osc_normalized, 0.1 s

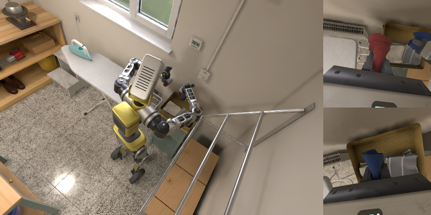R 582 -36 983, 32 6 -95, 19 -98 0, 18. L 475 134 1083, 31 4 -95, 12 -99 0, 20. Base. Camera -439 -486 2195, 50 32 -80, 72 -67 18

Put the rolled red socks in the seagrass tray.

[0.045, -0.002, -0.069, -0.002, 0.005, 0.009, 0.70, 0.000, 0.000, 0.000, 0.000, 0.000, 0.000, 0.66, 0.000, 0.000, 0.000]
